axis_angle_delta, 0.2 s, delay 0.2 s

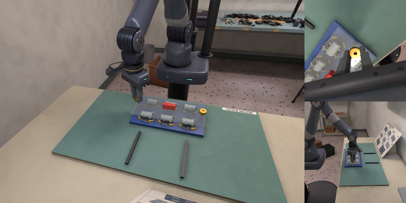R 465 -98 82, 0 1 -100, -52 -85 -1, 23. Base. Camera 938 105 476, -74 -22 -63, -27 96 -3

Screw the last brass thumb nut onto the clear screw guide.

position: 0.0 0.0 -0.9; gripper: 0.0
base: 0.0 0.0 0.0
